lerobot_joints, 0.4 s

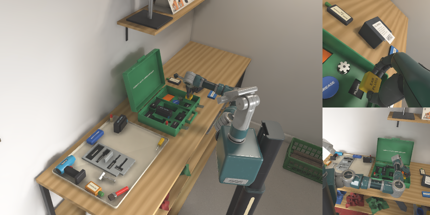R joints 111 115 -104 98 45 -100 93, 216 -695 108, 0 1 -100, -41 -91 -1, 37, tips 14 20 124, 23 71 125, 6 71 126, -10 43 56, -22 42 51. Torso joints 623. Base. Camera 384 950 1284, 1 -78 -62, -100 -7 7
{"j1.pos": 111.0, "j2.pos": 115.0, "j3.pos": -103.9, "j4.pos": 98.1, "j5.pos": 44.9, "j6.pos": -99.6, "j7.pos": 92.5, "grip.pos": 38, "thumb_x.pos": 14.1, "thumb_y.pos": 19.5, "thumb_z.pos": 124.1, "index_x.pos": 23.4, "index_y.pos": 71.1, "index_z.pos": 125.0, "middle_x.pos": 6.1, "middle_y.pos": 71.0, "middle_z.pos": 125.9, "ring_x.pos": -9.7, "ring_y.pos": 42.9, "ring_z.pos": 56.1, "little_x.pos": -21.7, "little_y.pos": 41.6, "little_z.pos": 51.2, "t1.pos": 622.9, "forward.pos": 0.0, "left.pos": 0.0, "turn_left.pos": 0.0}

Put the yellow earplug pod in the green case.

{"j1.pos": 109.9, "j2.pos": 115.1, "j3.pos": -110.0, "j4.pos": 97.5, "j5.pos": 44.9, "j6.pos": -94.0, "j7.pos": 97.0, "grip.pos": 22, "thumb_x.pos": 15.1, "thumb_y.pos": 41.5, "thumb_z.pos": 119.2, "index_x.pos": 22.4, "index_y.pos": 60.4, "index_z.pos": 122.5, "middle_x.pos": 5.4, "middle_y.pos": 59.0, "middle_z.pos": 121.4, "ring_x.pos": -9.9, "ring_y.pos": 43.2, "ring_z.pos": 56.0, "little_x.pos": -21.0, "little_y.pos": 40.7, "little_z.pos": 51.9, "t1.pos": 622.9, "forward.pos": -0.1, "left.pos": 0.0, "turn_left.pos": 0.0}
